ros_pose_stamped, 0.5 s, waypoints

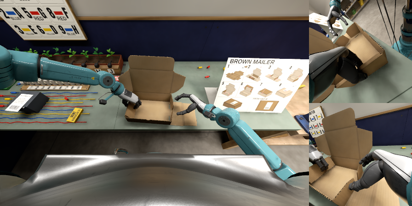R 381 -128 93, 6 78 -62, 100 0 10, 73, tips 15 4 125, 21 91 126, 4 92 125. L 403 134 42, 1 13 -99, 2 99 13, 24, tips 13 -27 124, 19 -63 124, 4 -67 124. Base. Head 0 57. Camera 93 0 566, 54 0 -84, 0 -100 0
right_pose: {position: {x: 0.3809, y: -0.1276, z: 0.0925}, orientation: {x: -0.623, y: -0.650, z: -0.337, w: 0.275}}
right_gripper: {position: 0.0728}
right_thumb: {thumb_x: 0.0150, thumb_y: 0.0036, thumb_z: 0.1251}
right_index: {index_x: 0.0209, index_y: 0.0905, index_z: 0.1258}
right_middle: {middle_x: 0.0038, middle_y: 0.0922, middle_z: 0.1255}
left_pose: {position: {x: 0.4032, y: 0.1341, z: 0.0417}, orientation: {x: 0.009, y: 0.998, z: 0.065, w: 0.004}}
left_gripper: {position: 0.0235}
left_thumb: {thumb_x: 0.0131, thumb_y: -0.0265, thumb_z: 0.1235}
left_index: {index_x: 0.0191, index_y: -0.0632, index_z: 0.1237}
left_middle: {middle_x: 0.0044, middle_y: -0.0669, middle_z: 0.1241}
base: {forward: 0.0000, left: 0.0000, turn_left: 0.000}
head: {pan: 0.001, tilt: 0.999}

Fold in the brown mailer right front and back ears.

right_pose: {position: {x: 0.3860, y: -0.0901, z: 0.0951}, orientation: {x: -0.549, y: -0.571, z: -0.473, w: 0.387}}
right_gripper: {position: 0.0782}
right_thumb: {thumb_x: 0.0151, thumb_y: 0.0001, thumb_z: 0.1243}
right_index: {index_x: 0.0209, index_y: 0.0931, index_z: 0.1250}
right_middle: {middle_x: 0.0038, middle_y: 0.0937, middle_z: 0.1254}
left_pose: {position: {x: 0.4031, y: 0.1352, z: 0.0346}, orientation: {x: 0.008, y: 0.998, z: 0.070, w: 0.001}}
left_gripper: {position: 0.0087}
left_thumb: {thumb_x: 0.0195, thumb_y: -0.0632, thumb_z: 0.1076}
left_index: {index_x: 0.0197, index_y: -0.0420, index_z: 0.1151}
left_middle: {middle_x: 0.0049, middle_y: -0.0553, middle_z: 0.1203}
base: {forward: 0.0001, left: 0.0000, turn_left: 0.000}
